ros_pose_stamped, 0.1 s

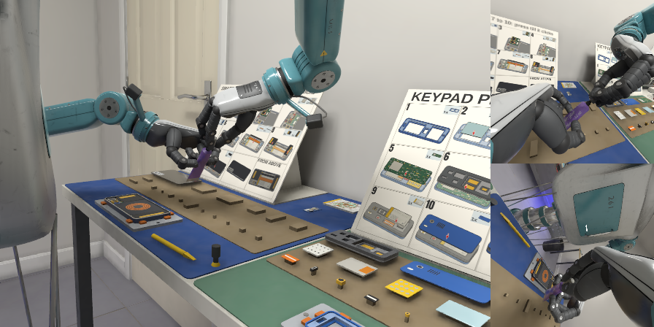R 432 3 156, -2 63 -77, -95 23 21, 1, tips 16 38 124, 25 54 126, 6 55 125. L 430 35 100, 1 -80 -60, -100 0 -1, 8, tips 18 -30 107, 19 -62 108, 6 -45 63. Base. Camera 33 -585 252, 62 77 -19, 78 -62 4
right_pose: {position: {x: 0.4319, y: 0.0028, z: 0.1564}, orientation: {x: -0.556, y: 0.760, z: 0.279, w: 0.189}}
right_gripper: {position: 0.0009}
right_thumb: {thumb_x: 0.0162, thumb_y: 0.0385, thumb_z: 0.1239}
right_index: {index_x: 0.0248, index_y: 0.0542, index_z: 0.1260}
right_middle: {middle_x: 0.0064, middle_y: 0.0546, middle_z: 0.1249}
left_pose: {position: {x: 0.4299, y: 0.0354, z: 0.0995}, orientation: {x: 0.631, y: -0.634, z: 0.321, w: 0.312}}
left_gripper: {position: 0.0081}
left_thumb: {thumb_x: 0.0182, thumb_y: -0.0305, thumb_z: 0.1065}
left_index: {index_x: 0.0187, index_y: -0.0619, index_z: 0.1081}
left_middle: {middle_x: 0.0061, middle_y: -0.0453, middle_z: 0.0628}
base: {forward: 0.0000, left: 0.0000, turn_left: 0.000}

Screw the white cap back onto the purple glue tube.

right_pose: {position: {x: 0.4323, y: 0.0039, z: 0.1559}, orientation: {x: -0.556, y: 0.760, z: 0.278, w: 0.189}}
right_gripper: {position: 0.0000}
right_thumb: {thumb_x: 0.0166, thumb_y: 0.0445, thumb_z: 0.1219}
right_index: {index_x: 0.0238, index_y: 0.0506, index_z: 0.1244}
right_middle: {middle_x: 0.0064, middle_y: 0.0514, middle_z: 0.1236}
left_pose: {position: {x: 0.4300, y: 0.0355, z: 0.0995}, orientation: {x: 0.631, y: -0.634, z: 0.321, w: 0.312}}
left_gripper: {position: 0.0000}
left_thumb: {thumb_x: 0.0184, thumb_y: -0.0346, thumb_z: 0.1044}
left_index: {index_x: 0.0189, index_y: -0.0549, index_z: 0.1051}
left_middle: {middle_x: 0.0061, middle_y: -0.0454, middle_z: 0.0627}
